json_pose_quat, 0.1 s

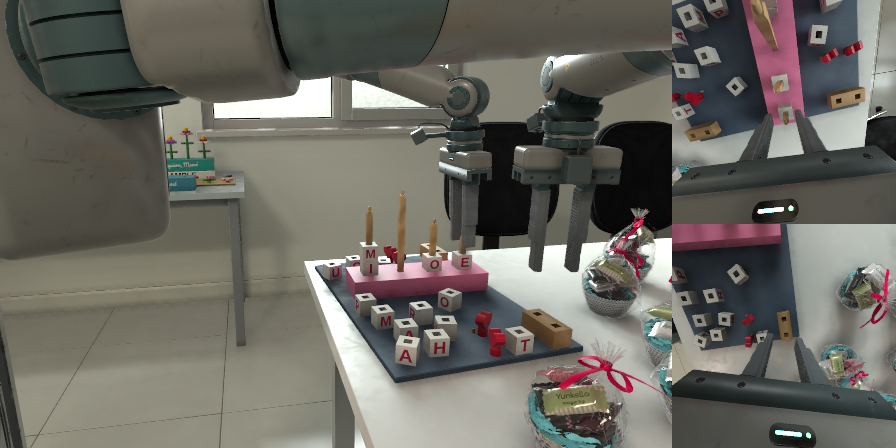R 634 -217 917, 0 0 -100, 85 -53 0, 41. L 682 11 889, 3 -3 -100, 36 93 -2, 41. Base. Camera 20 -628 1151, 49 83 -26, 86 -51 0
{"right": {"position": [0.634, -0.217, 0.917], "rotation": [0.001, -0.876, -0.483, 0.001], "gripper": 0.041}, "left": {"position": [0.682, 0.011, 0.889], "rotation": [0.018, 0.184, 0.983, -0.011], "gripper": 0.041}, "base": [0.000, 0.000, 0.000]}

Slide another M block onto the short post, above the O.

{"left": {"position": [0.648, -0.002, 0.946], "rotation": [0.065, 0.239, 0.968, -0.043]}}
